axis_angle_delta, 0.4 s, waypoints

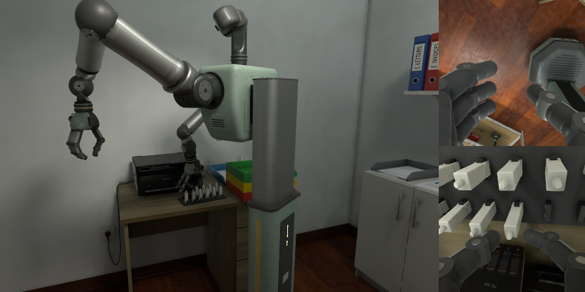R 435 -134 77, 5 -24 -97, 41 89 -20, 22, tips 0 -21 144, 23 100 131, 0 19 146, -23 103 129. L 376 468 370, -1 0 -100, 0 -100 0, 31, tips 0 25 145, 23 -23 146, 0 -24 147, -23 -23 146. Base. Camera -594 919 582, 62 -76 -19, -78 -63 -1

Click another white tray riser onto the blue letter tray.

right position: -0.1 -0.1 -1.4; rotation: 0.07 -0.79 -0.61 0.6; gripper: 2.5; thumb: 0.0 -0.1 0.0; index: 0.0 0.4 -0.3; middle: 0.0 0.2 0.1; ring: 0.0 -0.1 -0.1
left position: 0.0 0.0 0.0; rotation: -0.97 -0.22 0.12 0.3; gripper: 3.0; thumb: 0.0 0.0 0.0; index: 0.0 0.0 0.0; middle: 0.0 0.0 0.0; ring: 0.0 0.0 0.0
base: 0.0 0.0 0.0
